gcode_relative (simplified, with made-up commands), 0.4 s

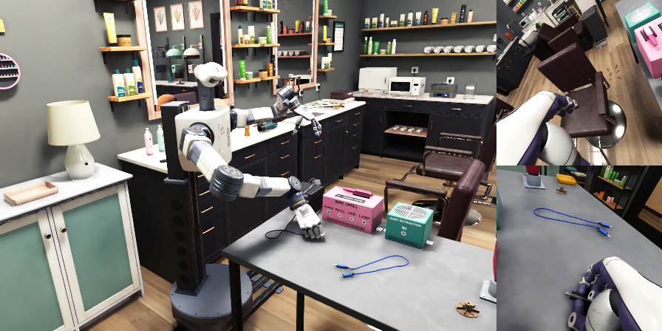R 600 -278 -4, 37 17 -91, 42 -91 0, 0, tips 18 35 105, 19 56 107, 6 43 71, -10 41 63, -21 40 56. L 485 200 282, 0 0 -100, -100 0 0, 96, tips 15 12 123, 21 -106 124, 4 -106 125, -13 -107 122, -28 -104 102. Camera 663 -1484 693, -26 91 -32, 96 26 -3

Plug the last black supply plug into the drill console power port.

T1 G91 G1 X-0.6 Y6.9 Z23.0 A1.7 B1.6 C8.8 S0.1
T1 M100 (middle) 0.1 0.1 -2.7
T1 M100 (ring) 0.1 0.0 -2.5
T1 M100 (little) -0.4 -0.1 -1.6
